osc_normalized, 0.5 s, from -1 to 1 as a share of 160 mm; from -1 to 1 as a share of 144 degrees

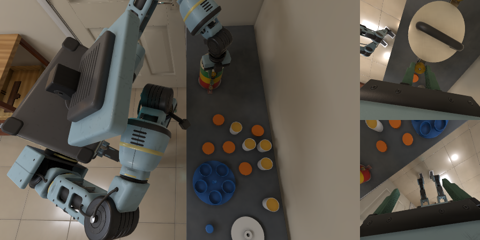R 361 57 294, 0 0 -100, 0 -100 0, 110. L 440 394 180, 0 0 -100, 84 54 0, 26. Base. Camera 523 -122 943, -18 30 -94, 93 37 -6

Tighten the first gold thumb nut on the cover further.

[0.000, 0.000, 0.000, 0.000, 0.000, 0.000, -1.00, -0.003, -0.002, -0.002, 0.000, 0.001, -0.167, 1.00, 0.000, 0.000, 0.000]
